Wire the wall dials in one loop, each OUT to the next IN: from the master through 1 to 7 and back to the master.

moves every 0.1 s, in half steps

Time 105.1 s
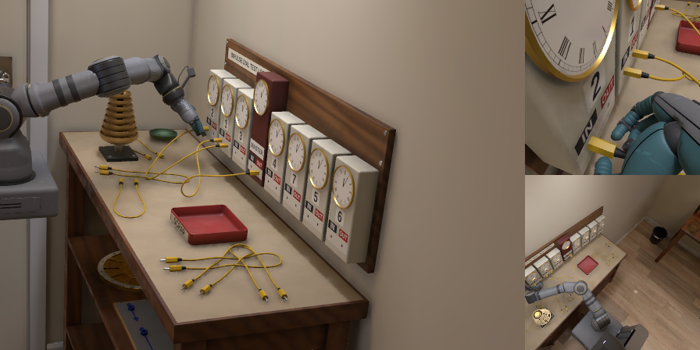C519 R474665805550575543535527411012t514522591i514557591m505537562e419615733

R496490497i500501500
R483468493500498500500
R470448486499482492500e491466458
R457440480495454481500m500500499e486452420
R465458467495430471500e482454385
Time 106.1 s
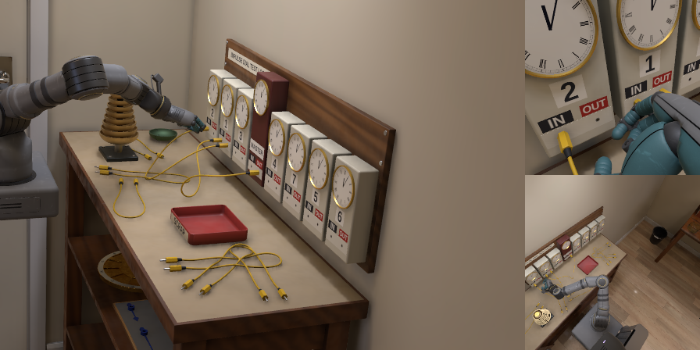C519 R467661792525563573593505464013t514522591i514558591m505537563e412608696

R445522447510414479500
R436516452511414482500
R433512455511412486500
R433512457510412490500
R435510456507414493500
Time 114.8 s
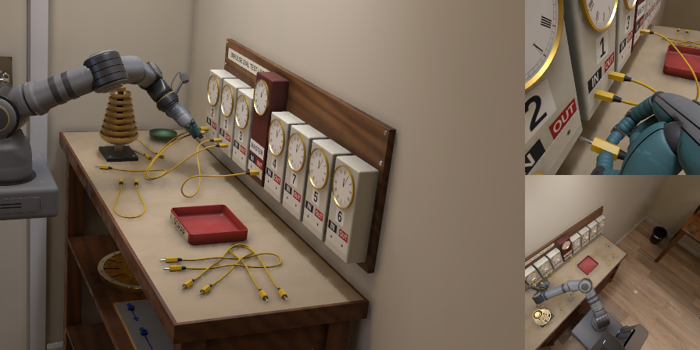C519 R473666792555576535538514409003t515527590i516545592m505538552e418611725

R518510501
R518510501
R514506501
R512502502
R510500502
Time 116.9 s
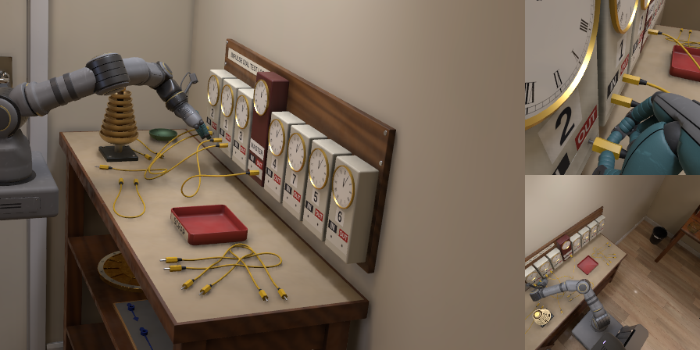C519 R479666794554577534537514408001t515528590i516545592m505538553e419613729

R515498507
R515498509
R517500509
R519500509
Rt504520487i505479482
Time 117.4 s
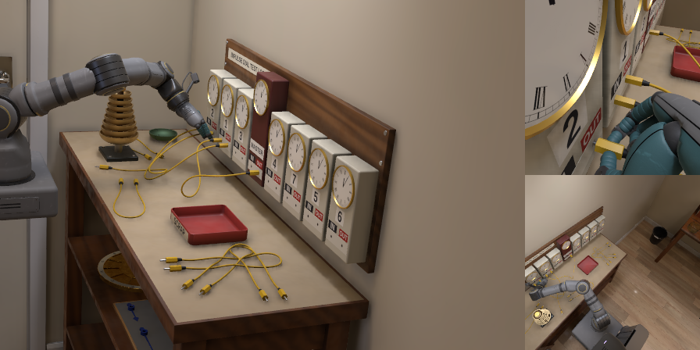C519 R480666795554577533536514408001t513529589i516546592m505538553e419613730

hold
hold
hold
hold
hold
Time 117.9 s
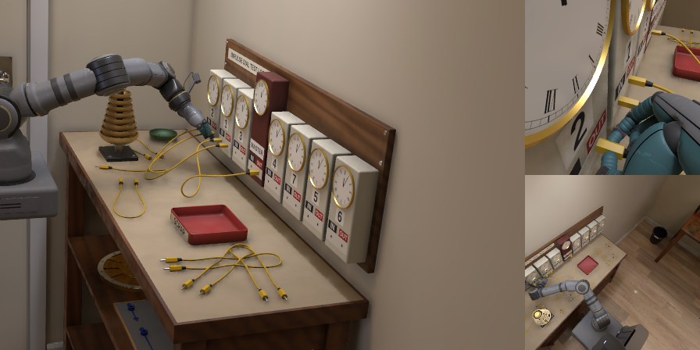C519 R481666795554577533536514408001t513529589i516546592m505538553e419614730

hold
hold
hold
hold
hold
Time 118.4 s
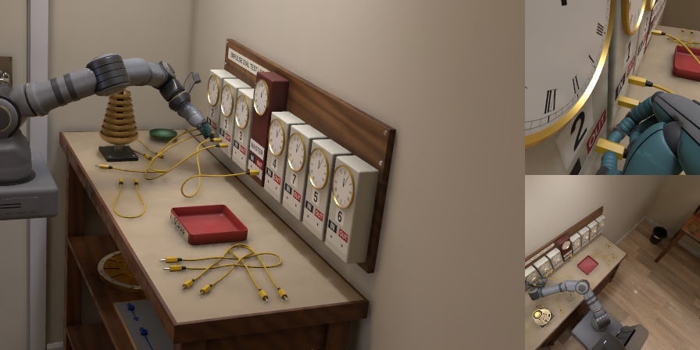C519 R481666795554577533536514408001t513529589i516546592m505538553e419614730

hold
hold
hold
hold
hold
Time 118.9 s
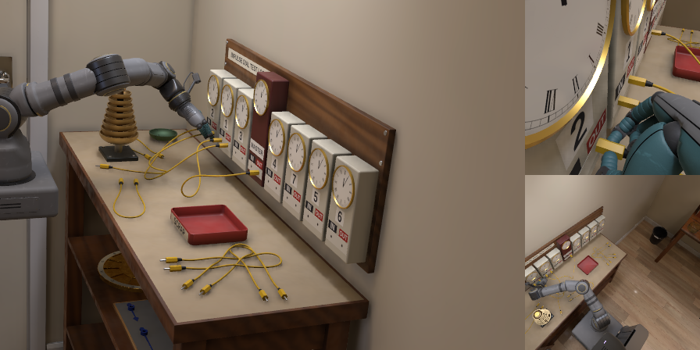C519 R481666795554577533536514408001t513529589i516546592m505538553e419614730

hold
hold
hold
R504498503t504515492i504483487
R498498498t501505498i501493497
Rt500499500i500500501
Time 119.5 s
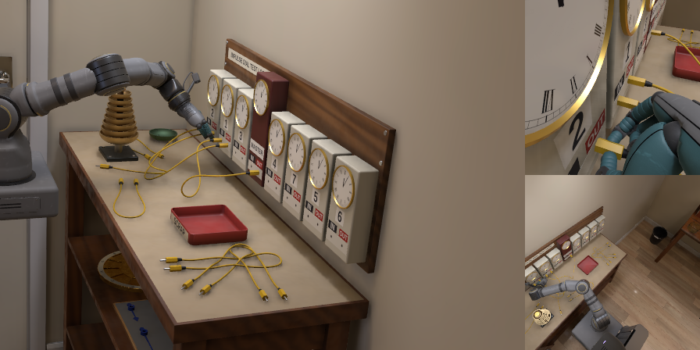C519 R480666795554577534537514408002t513528589i515546592m505538553e419613730

R498500498t500499500i500501500
Rt500498499i500501499
Rt500498499i500502499
Rt499494501i499507499m500499501
Rt500492501i499510499m500499504
Rt501495501i499507499m500500505
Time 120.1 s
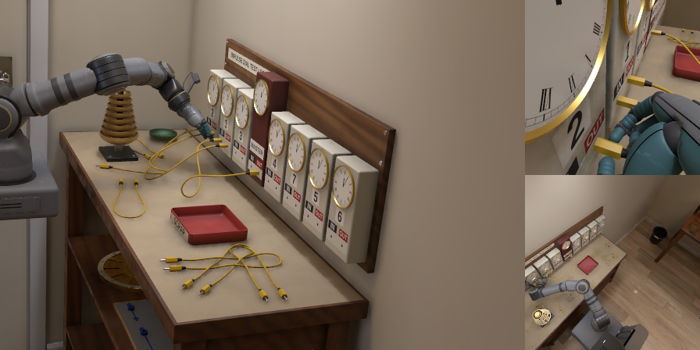C519 R480666795554577534537514408011t512522590i515554592m505537554e419613729

R498496500m500499504
R489478496i500501500m500498505e497492491
R477458492498494498500t501501500m500499506e492478476
R466444484496470489500t501502500e484458442
R463446481493444481500e473446412
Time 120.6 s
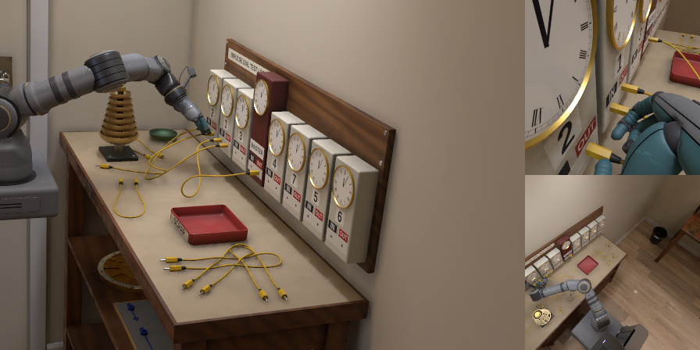C519 R477660794554576536542513410014t514521590i514557591m505536562e418610725

R476464487494426475500e470454397
R491484496494418475500e471472399
R483504495498416475500e471488393
R464516485500416476500e466498384
R443522478504416476500e459510377
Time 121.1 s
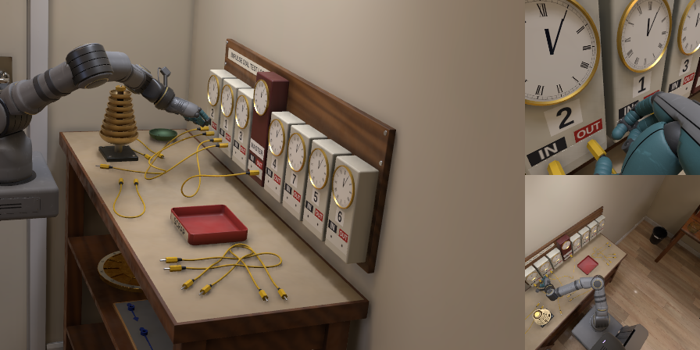C519 R472657793539569561585498448013t514522590i514557591m505536563e412604703

R436524474507414481500e455526376
R433522476509414485500e452538382
R433520476508414487500
R435520476508416489500
R436520474507416493500
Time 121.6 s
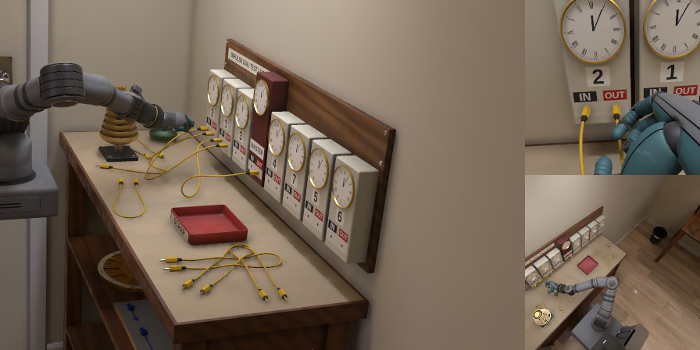C519 R456661788502563578599487508013t514522590i514557591m505536563e402610680

R438520474505414497500
R438520474502414498500
R438520474500414500500
R438518474496416499500
R437516476494416501500
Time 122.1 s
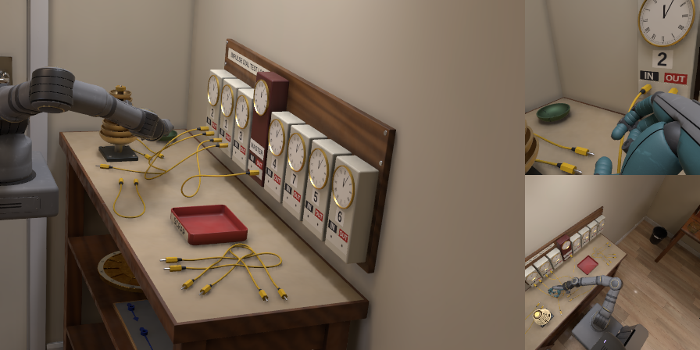C519 R440666783456562565575485564013t514522590i514557591m505536563e399612676

R437514476490416498500
R437512476488414498500
R437510476485414495500
R435508476483414493500
R435510478484416489500
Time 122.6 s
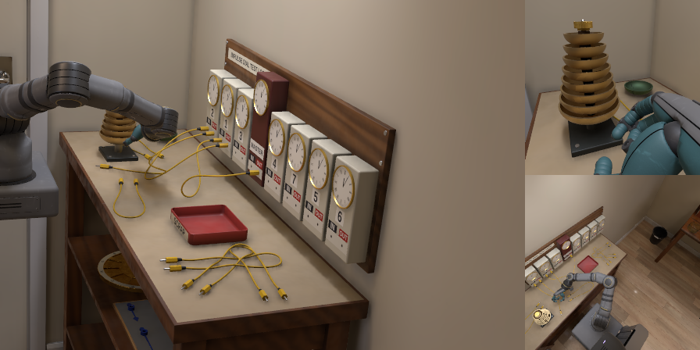C519 R426668776431567527528490595013t514522590i514557591m505536563e407610686

R440518481484416487500
R448532483486420485500
R464554487490442488500
R481570494495468493500
R492556497498488498500
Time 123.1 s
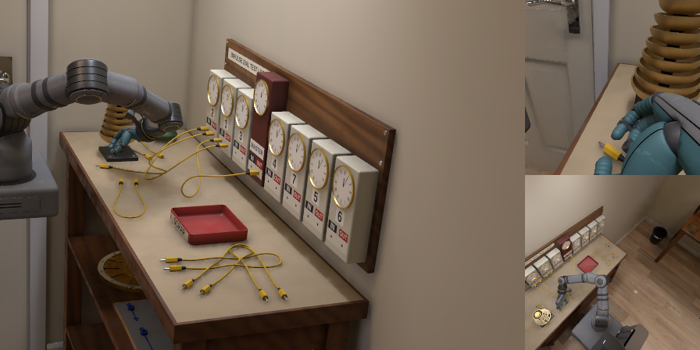C519 R415675771435574482473500596013t514522590i514557591m505536563e414611697

R498530500
hold
hold
hold
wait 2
R470500486499522506500
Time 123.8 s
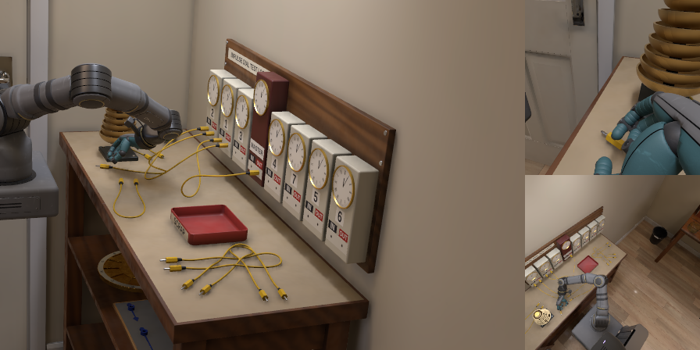C519 R414681771436574480471500596013t514522590i514557591m505536563e415613698

R447502478498544512500
R471502491499558516500
R518502513499556516500
R538502523500538512500
hold
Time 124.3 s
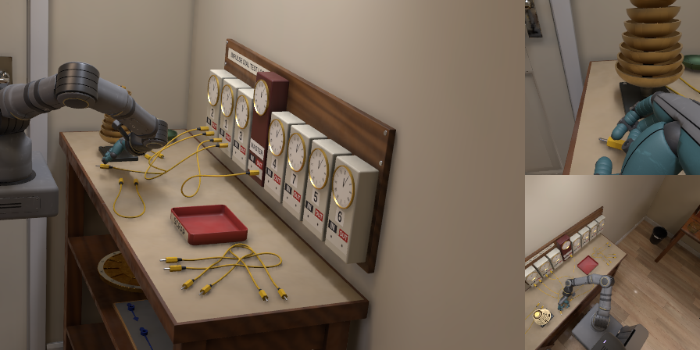C519 R412681772426568503504500600013t514522590i514557591m505536563e410611689

hold
hold
hold
R491514525500502500500
R483528548
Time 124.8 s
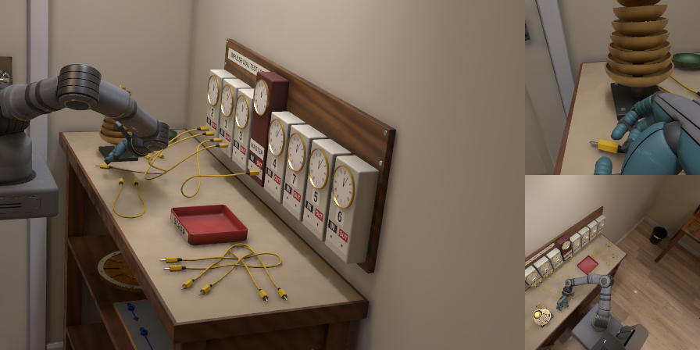C519 R412683774426567505507500600013t514522590i514557591m505536563e410612689

R480542553500502500500
R485544540
R490540521
R496534509t500502500i500498500
R500524502t500504500i500495500
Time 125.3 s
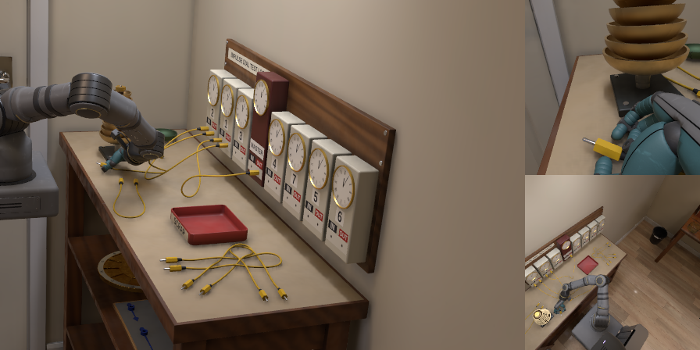C519 R410691781426567506508500600012t514522590i514557591m505536562e416618694

R500516500
Rt500499500i501496500
Ri500496500
Ri500496501
Ri500496501
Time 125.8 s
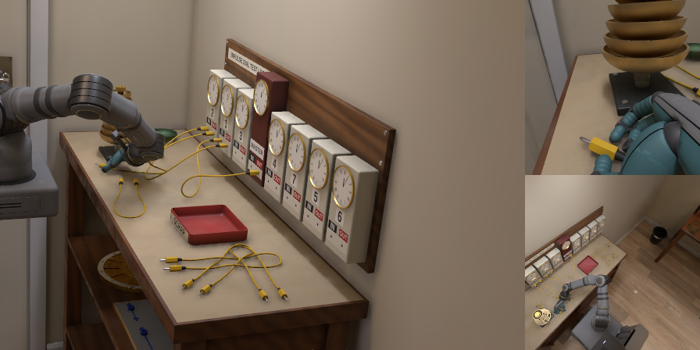C519 R410691782426567506508499600009t516523590i515553591m505536562e416619694

Ri500496501
Ri500496501
Ri500496501
Ri500496501
Ri500496501
Ri500496501
Ri500496501
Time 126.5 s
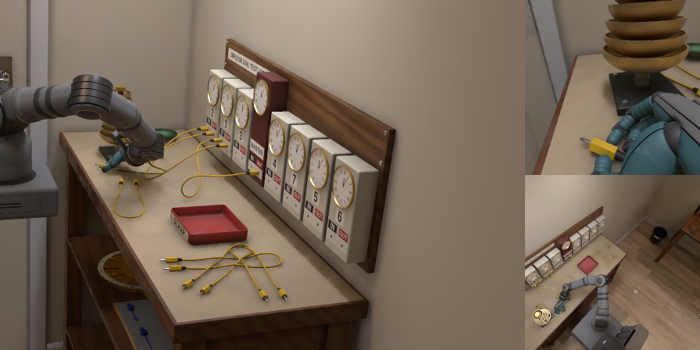C519 R410691782426567506508499600007t516523590i516548591m505536563e416619694

Ri500495500
Ri500499500
Rt500508498i501493496m500500499
R499506496t501517493i503486490m500500497
Rt501523488i504481484
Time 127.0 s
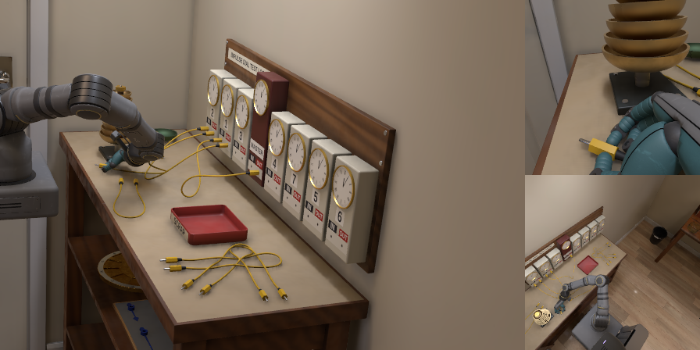C519 R410692781426567506508500600004t516525590i516544590m505537562e416618694

Ri504482486
Rt502523487i505480485m500500497
hold
hold
Rm500500497
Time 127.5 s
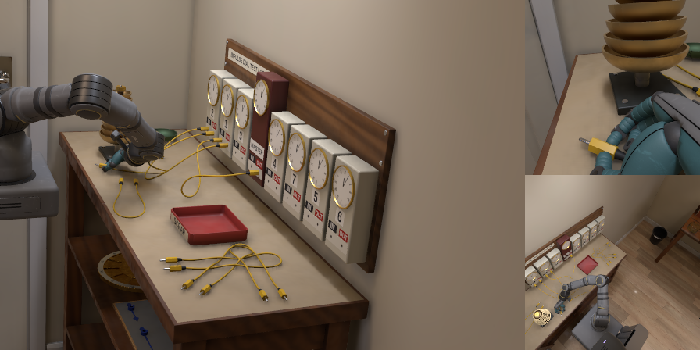C519 R410691781426567506508500600002t516526591i516545591m505537559e416618694

R498502498
R498490498
R498470498500504500500m500500498
R500440500500520500500
R504416499500542498500t501518488i504483486m500500498
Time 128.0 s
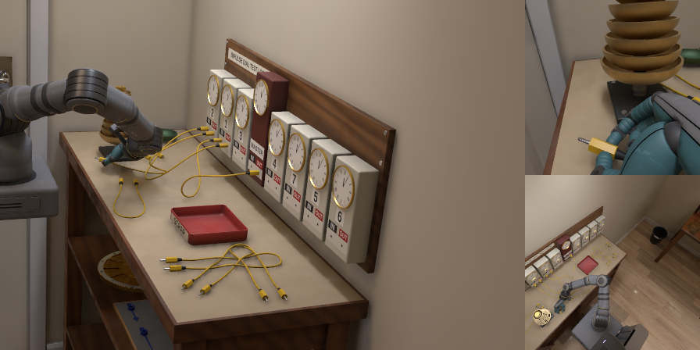C519 R410687781426567508511500599002t516526591i516544592m505538555e414615693

R521408496498564498500t500514491i503486490m500500498
R542412491498578498500t500511493i502489492m500500498
R571432488498584498500t501513492i503487491m500500498
R592450488498586498500t501515490i503484488
R606464489498588498500t502517489i503483487
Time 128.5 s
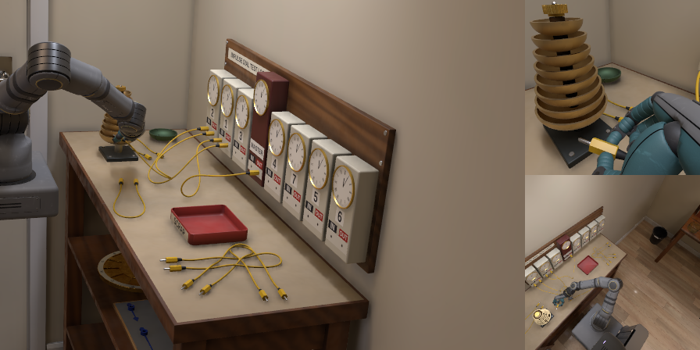C519 R423670781446569547566500575002t515527590i516545592m505538553e396601682

R610468489496588497500t502519487i504481485
R610468489496588497500t503521486i505479483
R609468491496588497500
R609468491496588497500
R609470491494588497500t503521485
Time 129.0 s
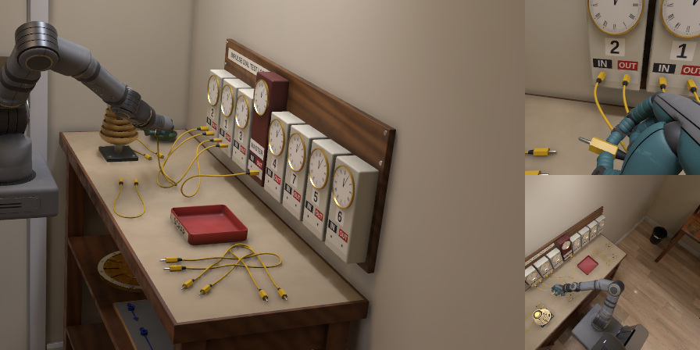C519 R448663779486572568598501519002t515527591i516545592m505538552e388591686

R610470489494588499500
R608470485494588499500
R601472470496588499500
R590474449496588497500
R568484425496588499500
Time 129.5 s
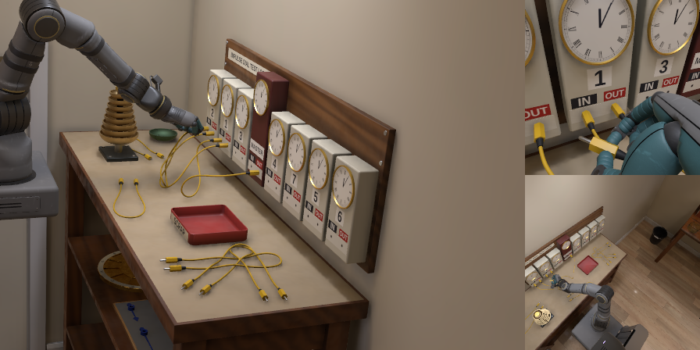C519 R471658773529574561590501456002t515527591i516545592m505538552e385580710

R547496407496588501500e509502528
R529508396495588503500e521510510
R523518396495586503500
R540526424495574503500
R562536460497556504500
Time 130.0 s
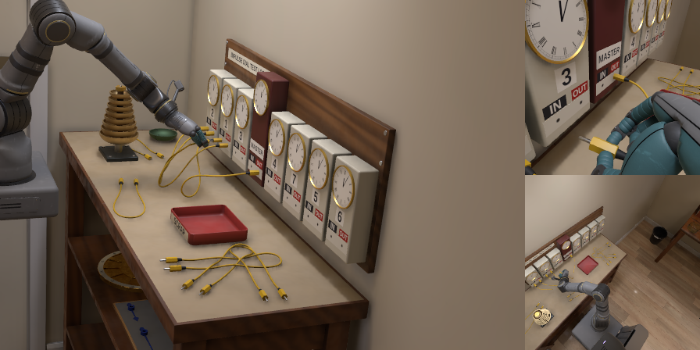C519 R479660752557576531548500412002t515527591i516545592m505538552e390582713

R570538494498534502500
R563534509
R539520511
R519508506
Rt502519487i505480484
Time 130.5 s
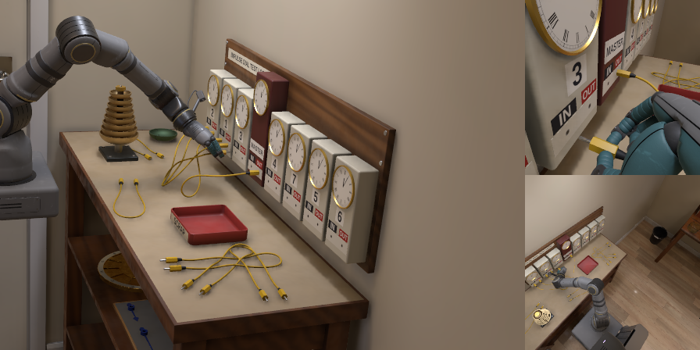C519 R489666753560576524538500408002t515527591i516545592m505538552e404592715

Rt501515490i504484488m500501499
Rt501511493i503487491
R502500500t500509494i502489493
R510502502
R518502503m500500501
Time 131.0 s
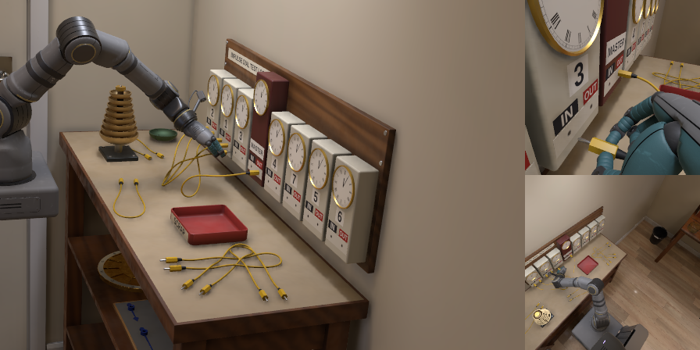C519 R490666753560576525538500408003t515527591i516545592m505538551e404592715

R519502506
R515500505500500502500
R513498504500498502500
R514496502499498504500
hold
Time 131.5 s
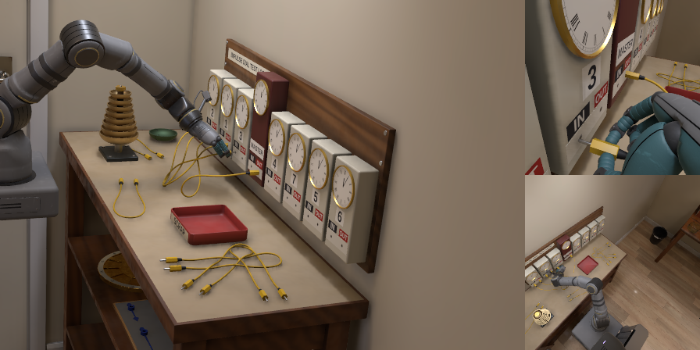C519 R493666754558577525539500408003t513527590i517545592m505538552e406594716

R508498501500498502500t503512493i502487491
Rt504514492i502485490
Rt504516490i503483488
Rt505518489i504482486
Rt505520487i505480484
